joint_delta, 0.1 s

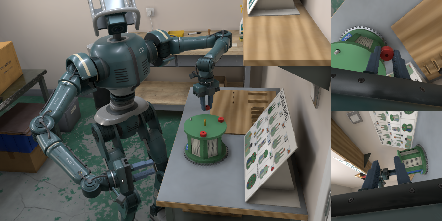R joints 65 54 -86 64 3 66 -22, 565 -239 186, 27 96 -1, -1 -1 -100, 30. L joints 92 57 -93 123 -90 88 54, 379 215 166, 0 0 -100, 19 98 0, 25. Torso joints 451. Base. Camera 1310 -680 905, -71 50 -50, 62 78 -8

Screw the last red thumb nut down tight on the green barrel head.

R502502500503500499502500 L530452492488530502620475 T498
